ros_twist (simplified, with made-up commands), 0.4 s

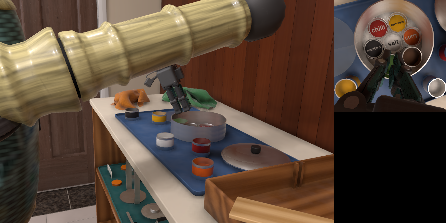R 696 118 96, 32 -27 -91, -66 -75 -1, 9. Camera 67 -747 386, 53 80 -28, 84 -54 3

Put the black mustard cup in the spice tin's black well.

twist: {linear: {x: -0.067, y: 0.184, z: 0.013}, angular: {x: -0.01, y: 0.01, z: -0.43}}
gripper: {position: 0.010}
